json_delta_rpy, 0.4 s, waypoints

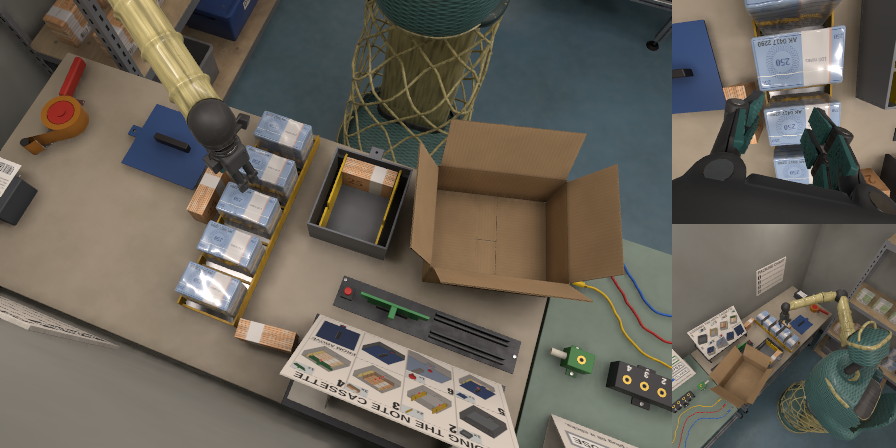R 687 -254 189, -4 -2 -100, 38 92 -4, 58. Base. Camera 1053 153 1207, -31 -14 -94, -37 93 -2

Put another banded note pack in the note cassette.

{"arm": {"position": {"x": 27.0, "y": -68.2, "z": -2.1}, "rotation": {"roll": 1.1, "pitch": -2.2, "yaw": 16.0}}, "base": {"forward": 0.1, "left": 0.0, "turn_left": 0.0}}
